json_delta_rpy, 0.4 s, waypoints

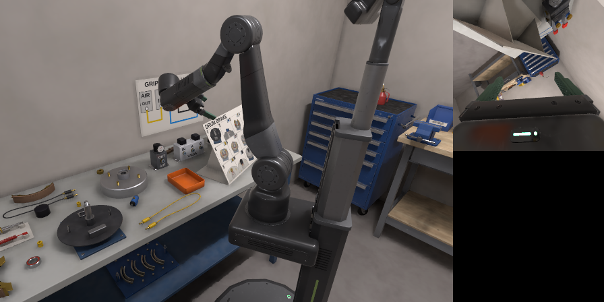R 405 -252 1197, -41 -73 -54, 63 -66 41, 110. Base. Camera -40 819 1568, 28 -85 -45, -94 -33 4

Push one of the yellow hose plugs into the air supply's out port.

{"arm": {"position": {"x": -0.8, "y": -0.3, "z": 0.6}, "rotation": {"roll": 0.0, "pitch": -0.1, "yaw": 0.0}}, "base": {"forward": 71.6, "left": 17.3, "turn_left": 0.1}}
